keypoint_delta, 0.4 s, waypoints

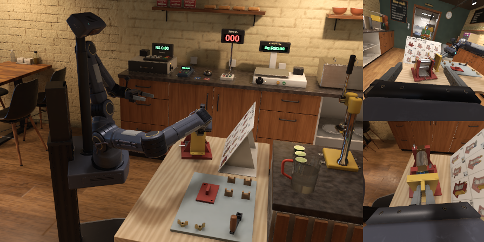R 111 709 1681, -2 64 77, 100 0 2, 10. L -181 620 1966, 94 7 -34, -33 -11 -94, 110. Base. Camera 886, 1 36 93, 100 -3 0

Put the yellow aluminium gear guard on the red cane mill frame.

R500501515509499502490499501 L500500500500500499500500499 B500500500
